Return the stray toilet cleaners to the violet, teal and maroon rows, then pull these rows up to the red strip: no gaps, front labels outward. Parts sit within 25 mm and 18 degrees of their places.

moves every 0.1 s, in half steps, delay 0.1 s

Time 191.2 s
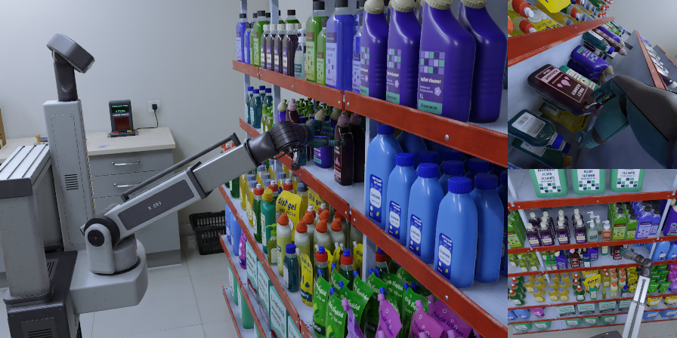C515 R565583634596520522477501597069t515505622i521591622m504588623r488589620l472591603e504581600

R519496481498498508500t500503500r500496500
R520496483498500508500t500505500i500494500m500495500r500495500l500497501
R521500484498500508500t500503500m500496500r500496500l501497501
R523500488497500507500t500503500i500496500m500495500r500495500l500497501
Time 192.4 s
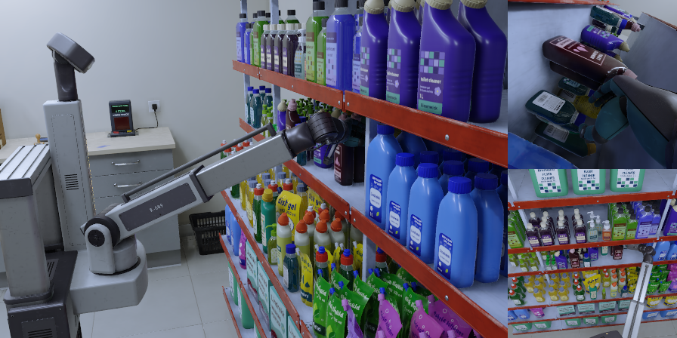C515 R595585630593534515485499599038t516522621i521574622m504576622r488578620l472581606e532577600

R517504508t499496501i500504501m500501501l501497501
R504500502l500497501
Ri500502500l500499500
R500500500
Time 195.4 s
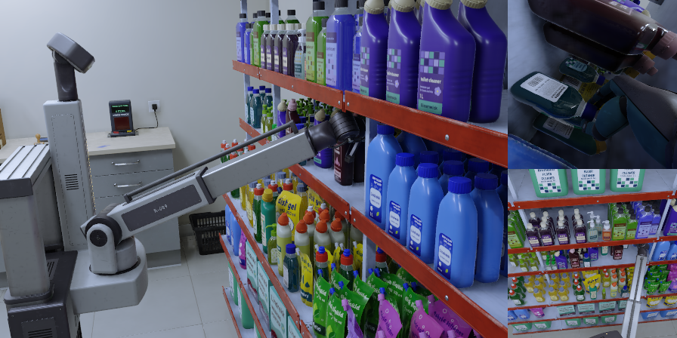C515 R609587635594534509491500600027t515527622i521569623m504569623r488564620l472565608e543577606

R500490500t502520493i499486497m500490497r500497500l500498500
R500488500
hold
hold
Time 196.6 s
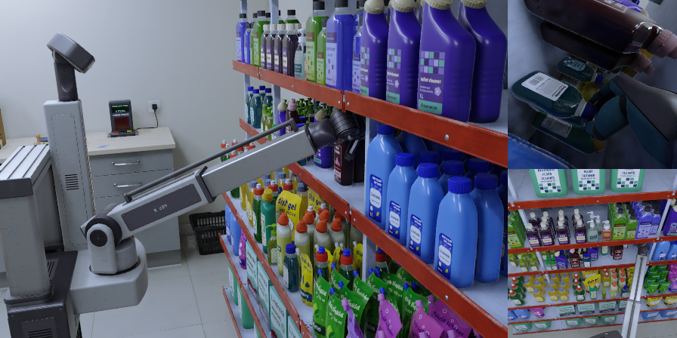C515 R609585635594534509491500600026t516527622i521569623m503568623r488561620l472564608e543575606

R496498505 B501497500
R498500504 B501497500
R497500507t499520493m501491497 B501496500
R495498510 B502495500
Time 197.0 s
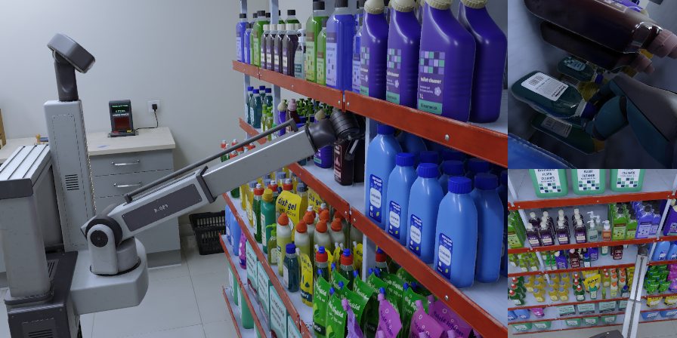C515 R609585635594534509491500600026t516527622i521569623m503568623r488561620l472563608e543575606

R494498509 B502495500
R495500510 B502495500
R493500512 B502494500
R493498512 B502493500
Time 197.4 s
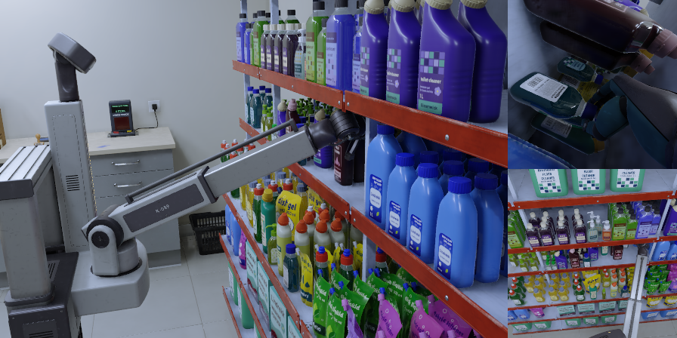C515 R609585636594534509491500600026t515527621i521569623m504568623r488561620l472563608e543576606

R493498512 B502493500
R493500512 B502493500
R493500514 B503492500
R491498515 B503491500
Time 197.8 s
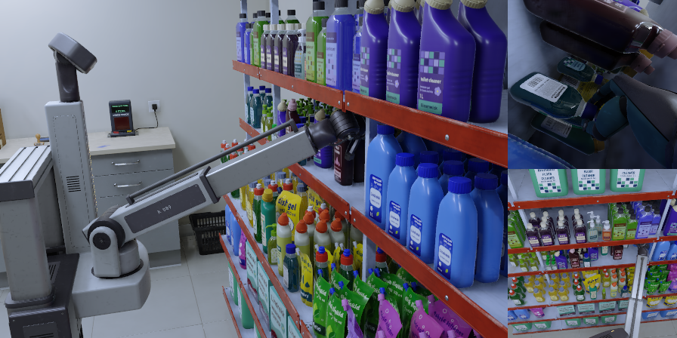C515 R609585636594534509491500600026t515527621i521569623m504568623r488561620l472563608e543576605

R491498515 B503491500
R489498517 B503490500
R489500519 B503490500
R490500518 B503490500
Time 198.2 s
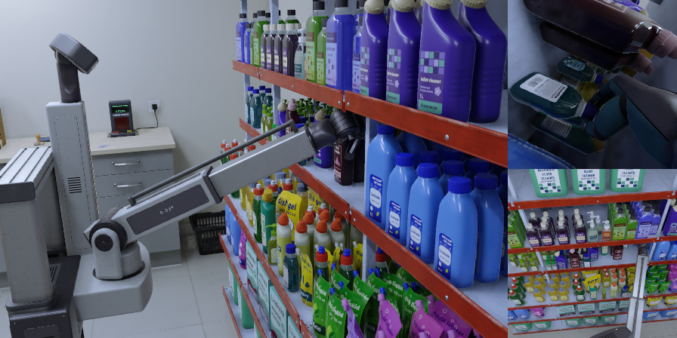C515 R609585635594534509491500600026t515527621i521569623m504568623r488561620l472563608e543576605

R489498519 B504489500
R489500519 B504488500
R489500519 B504488500
R488498522 B504488500
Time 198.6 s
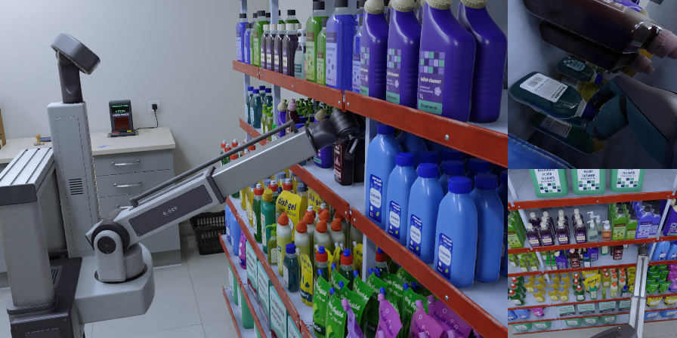C515 R609585635594534509491500600026t515527621i521569623m504568623r488561620l472563608e543576604

R486498523 B504487500
R486500523 B504487500
R486500523t501519494 B504487500
R486500523 B504486500
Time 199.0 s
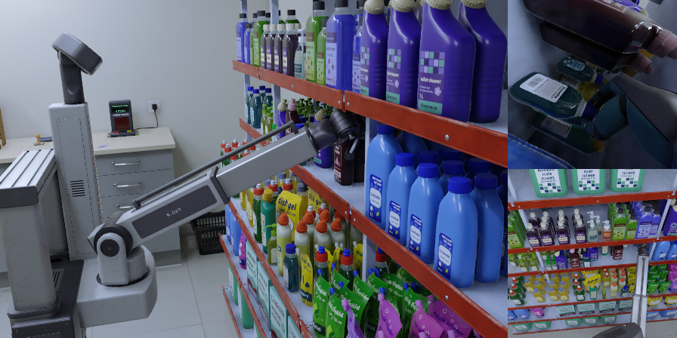C515 R609585635594534509491500600026t515527621i521569623m504568623r488561620l472563608e543576604

R485498524 B505486500
R485498524 B505486500
R486500526 B505485500
R484498527 B505485500
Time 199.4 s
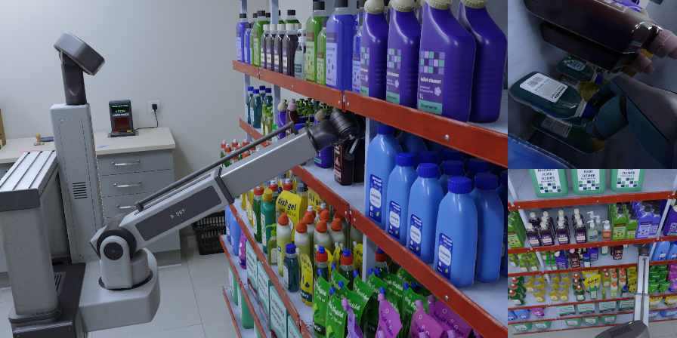C515 R609585636594534509491500600026t515527622i521569623m504568623r488561620l472563608e544576603

R486498526 B505485500
R484498527 B504485500
R484500527 B505484500
R482498528 B505484500
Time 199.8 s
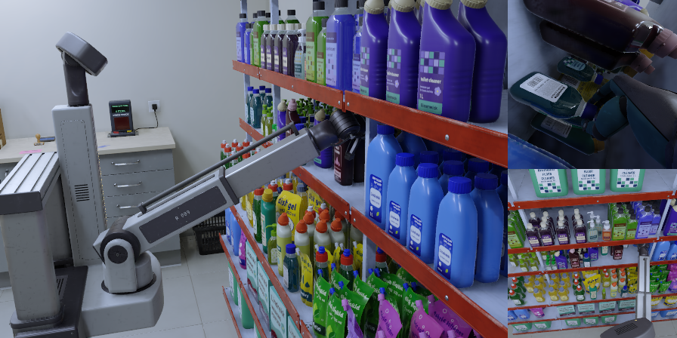C515 R609585636594534509491500600026t515527622i521569623m504568623r488561620l472563608e544576602

R486500526 B505484500
R484500527 B505484500
R485500529 B505484500
R484498530 B505484500
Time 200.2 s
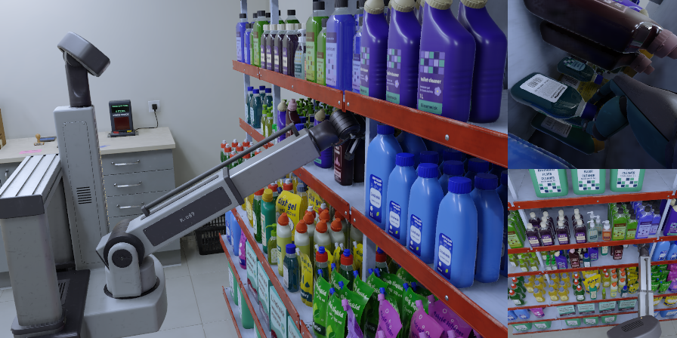C515 R609585635594534509491500600026t515527622i521569623m504568623r488561620l472563608e544577601

R482498528 B505484500
R482500528 B506484500
R484500527 B506484500
R485500529 B505484500
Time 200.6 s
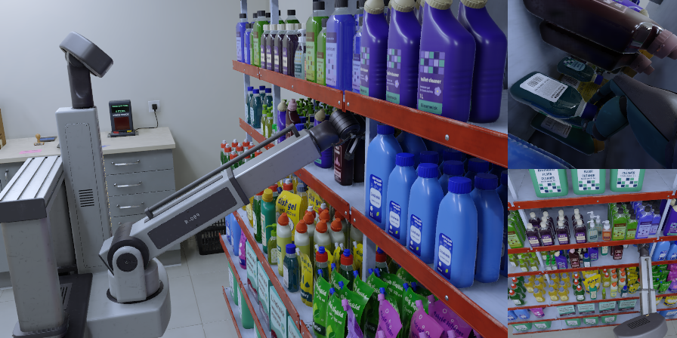C515 R609585635594534509491500600026t515527622i521569623m504568623r488561620l472563608e544577600

R482498528 B505483500
R481498526 B505483500
R484498527 B505484500
R484498530 B505484500
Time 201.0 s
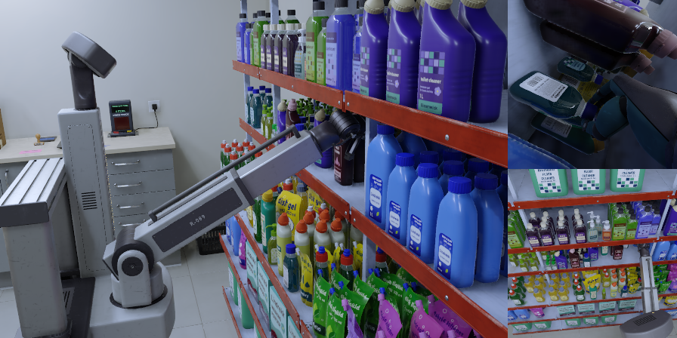C515 R609585635594534509491500600026t515527622i521569623m504568623r488561620l472563608e544577599

R484500530 B505484500
R484500527 B505484500
R486498526 B505484500
R486498526 B505484500
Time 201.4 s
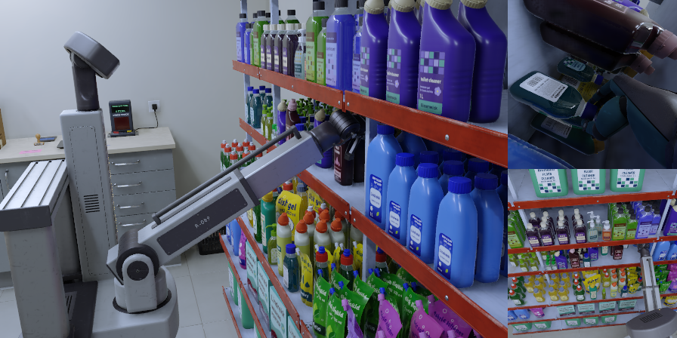C515 R609585635594534509491500600026t515527622i521569623m504568623r488561620l472563608e545577598

R483500525 B505485500
R483500525 B505485500
R486500526 B505485500
R487498525 B505485500
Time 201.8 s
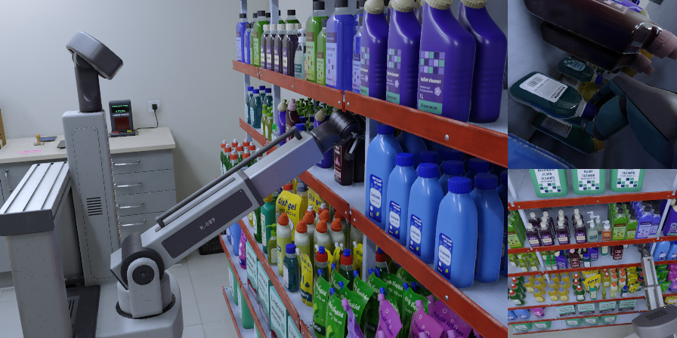C515 R608585635594534509491500600026t515527622i521569623m504568623r488561620l472563608e545577597

R486498526 B505485500
R485500524 B505486500
R485500521 B505486500
R486498523 B504486500
